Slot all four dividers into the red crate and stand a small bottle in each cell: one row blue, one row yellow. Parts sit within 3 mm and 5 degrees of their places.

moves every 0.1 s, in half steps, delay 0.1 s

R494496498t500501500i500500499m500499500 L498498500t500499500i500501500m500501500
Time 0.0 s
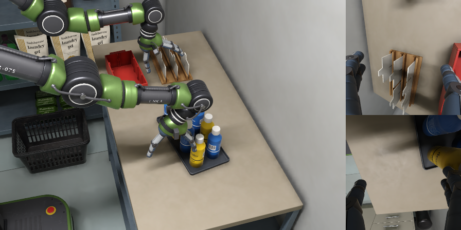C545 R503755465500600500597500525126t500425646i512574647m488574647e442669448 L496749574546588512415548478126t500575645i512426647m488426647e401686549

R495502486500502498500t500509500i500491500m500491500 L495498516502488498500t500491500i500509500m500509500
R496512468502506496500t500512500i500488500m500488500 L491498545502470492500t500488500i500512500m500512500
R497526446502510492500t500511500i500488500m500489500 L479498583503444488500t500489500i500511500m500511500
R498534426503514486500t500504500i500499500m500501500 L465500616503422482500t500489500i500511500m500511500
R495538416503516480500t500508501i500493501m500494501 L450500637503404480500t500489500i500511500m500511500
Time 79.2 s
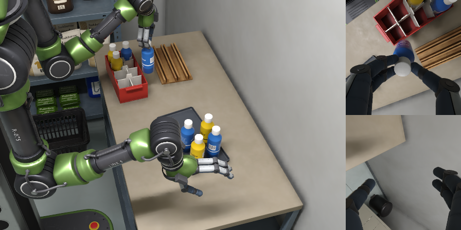C545 R530728414578562506562422504100t500441646i512558647m488558647e417711406 L475724576500600500530500595019t500519644i512484646m488483646e405710520

L404496606500494500500
L425508583
L447518557
L472516530502498502500
L487508511
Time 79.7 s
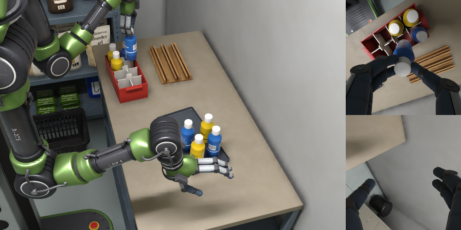C545 R530728414578562506562422504100t500441646i512558647m488558647e417711406 L461726593500600499528501596019t500519644i512484646m488483646e402710522

hold
hold
hold
hold
hold
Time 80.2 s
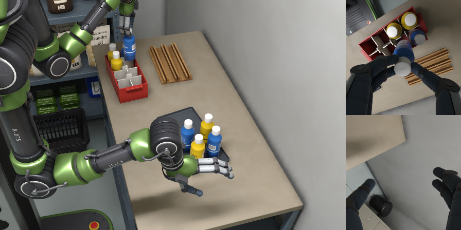C545 R530728414578562506562422504100t500441646i512558647m488558647e417711406 L460727593499600500527500596019t500519644i512484646m488483646e402711521

hold
hold
L498498496
hold
hold
L498496498
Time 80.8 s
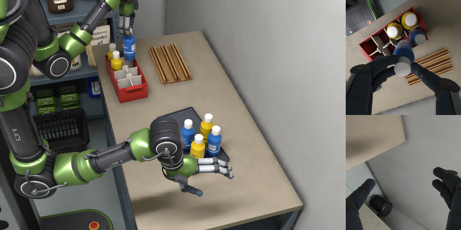C545 R530728414578562506562422504100t500441646i512558647m488558647e417711406 L460727592499600500527500596019t500519644i512484646m488483646e402711521

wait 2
L498510500498500500500
L498524500494500500500
L498544500
L498556500
L498570500
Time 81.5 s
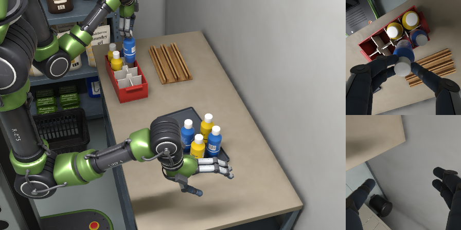C545 R530728414578562506562422504100t500441646i512558647m488558647e417711406 L460732593499600497527503596019t500519644i512484646m488483646e401711520

L498576498
L498578498
L498572498t500487495i500512495
L498556498
L498538498
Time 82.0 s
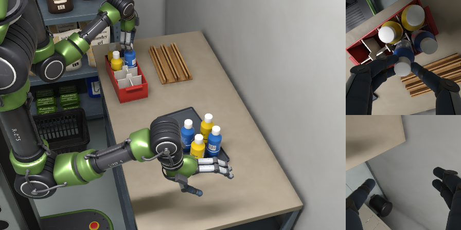C545 R530728414578562506562422504100t500441646i512558647m488558647e417711406 L460748593499600497527503596019t500519644i512484646m488483646e397711517

L498520498
hold
hold
hold
L498500498500502500500t500490497i500509497m500510497
L498502498500504500500t500497499i500503499m500503499
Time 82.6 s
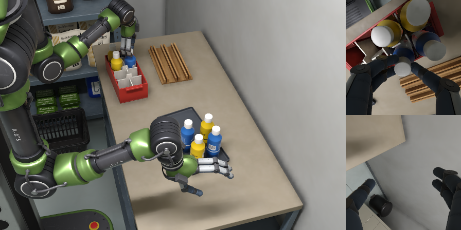C545 R530728414578562506562422504100t500441646i512558647m488558647e417711406 L460752593499600497527503596019t500519644i512484646m488483646e397711516

L498502498500504500500t500501500i500499500m500499500
L498500498t500502500i500498500m500498500
L498498500t500503500i500497500m500497500
L500490500t500504500i500496500m500496500
L500466500t500510500i500489500m500489500
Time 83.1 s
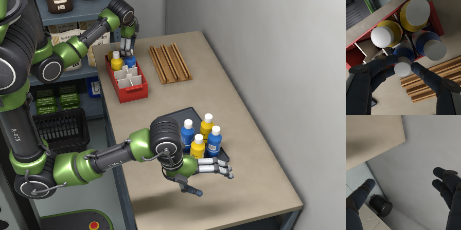C545 R530728413578562506562422504100t500441646i512558647m488558647e417711406 L460752593499600497529503596024t500522645i512481646m488481647e397711516

L506440492t500507501m500491500
L530434458500502500500
L559444420500504500500
L585468387500506500500
L599486372
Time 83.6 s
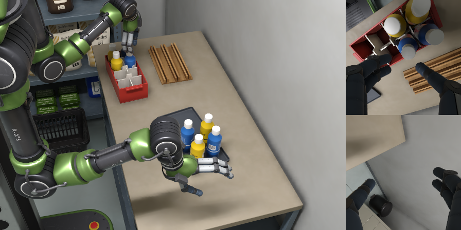C545 R530728414578562505562422504100t500441646i512558647m488558647e417711406 L467742585499600498530503595042t500530646i512471646m488471647e398711517

L602498368500506498500
L604504368500506498500
L602504368500508498500
L602504366500508500500
L602504366500508498500
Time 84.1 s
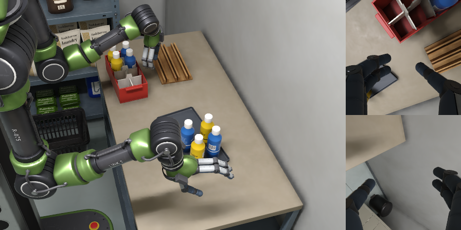C545 R530728413578562505562422504100t500441646i512558647m488558647e417711406 L489741557499600499535501594042t500530646i512471646m488471647e406710517

L604504366500508498500
L604504366500508498500
L604504366500508498500
L602504366500506498500
L602504368500506498500
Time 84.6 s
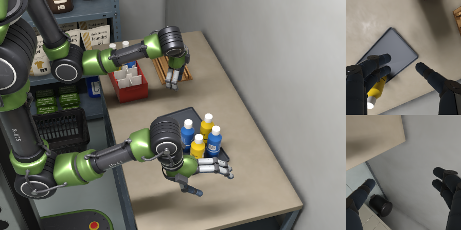C545 R530728413578562505562422504100t500441646i512558647m488558647e417711406 L512743529499600500540500592042t500530646i512471646m488471647e423707513

L600502370500506498500
L595502376
L578502397500504498500
L558500422
L531500456
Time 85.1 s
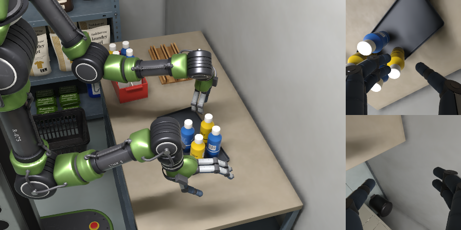C545 R530728413578562506562422504100t500441646i512558647m488558647e417711406 L533744503500600501543500590042t500530646i512471646m488471647e442698504

hold
hold
hold
hold
hold
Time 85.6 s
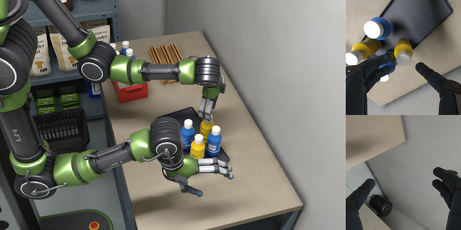C545 R530728413578562506562422504100t500441646i512558647m488558647e417711406 L535744499500600500543500590042t500530646i512471646m488471647e444697503

L498498500
L498502500t500496500i500504500m500504500
L498518500t500495500m500505500
L500536502500500502500t500495500i500505500m500505500
L498544502t500495500i500504500m500505500
L500538502t500495500i500504500m500505500
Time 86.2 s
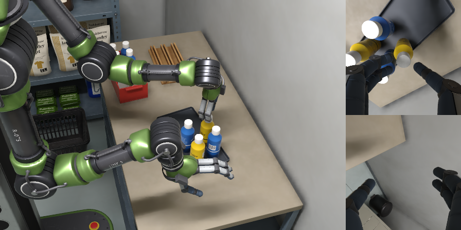C545 R530728413578562506562422504100t500441646i512558647m488558647e417711406 L536748499500600500543500590033t500525646i512475646m488476647e444696503

L498524500t500495500i500504500m500505500
Lt500495500i500504500m500505500
L496502500t500495500i500504500m500505500
Lt500495500i500504500m500505500
Lt500499500i500499500m500501500
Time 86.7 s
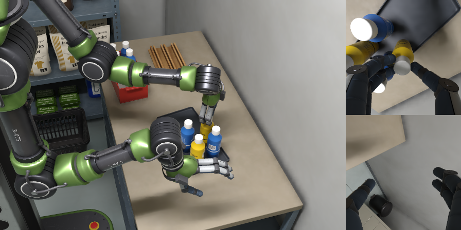C545 R530728413578562506562422504100t500441646i512558647m488558647e417711406 L536752499499600500543500590022t500519646i512480646m488482647e444696503

Lt500493497i500504499m500505498
Lt500487494i500508497m500509496
Lt500483493i500513496m500513495
Lt500485494
L498494502
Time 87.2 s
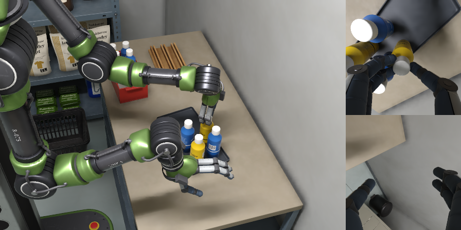C545 R530728413578562506562422504100t500441646i512558647m488558647e417711406 L536752499499600500543500590019t500517645i512481646m488482646e444696503

L498470502
L494440506
L471412526
L443400551
L411414579500498500500
